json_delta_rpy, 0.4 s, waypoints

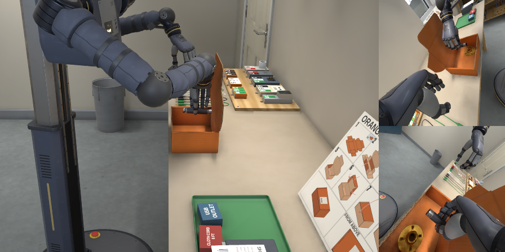R 383 122 961, 0 0 -100, -29 96 0, 15, tips 15 32 124, 21 62 125, 4 61 125, -13 60 122, -27 59 109. L 272 376 1037, 0 1 -100, -85 53 0, 38, tips 15 -20 124, 21 -74 125, 4 -74 125, -13 -74 122, -27 -76 109. Base. Camera 642 -1271 1505, -18 90 -40, 98 21 3

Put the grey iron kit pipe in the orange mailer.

{"right": {"position": {"x": -0.3, "y": 1.3, "z": -65.8}, "rotation": {"roll": 0.2, "pitch": -0.2, "yaw": 0.0}, "grip": 0.00, "thumb": {"thumb_x": -1.5, "thumb_y": 20.4, "thumb_z": -7.1}, "index": {"index_x": -1.2, "index_y": -11.6, "index_z": -3.8}, "middle": {"middle_x": 0.2, "middle_y": -5.6, "middle_z": -2.0}, "ring": {"ring_x": 0.5, "ring_y": -4.6, "ring_z": -1.8}, "little": {"little_x": 0.1, "little_y": 0.8, "little_z": 0.0}}, "left": {"position": {"x": -0.1, "y": -0.5, "z": 0.2}, "grip": 0.39, "thumb": {"thumb_x": 0.0, "thumb_y": -0.5, "thumb_z": 0.1}, "index": {"index_x": 0.0, "index_y": -0.6, "index_z": 0.0}, "middle": {"middle_x": 0.0, "middle_y": -0.2, "middle_z": 0.0}, "ring": {"ring_x": -0.1, "ring_y": -0.2, "ring_z": -0.4}, "little": {"little_x": -0.1, "little_y": -0.4, "little_z": 0.0}}, "base": {"forward": -0.1, "left": 0.0, "turn_left": 0.0}}
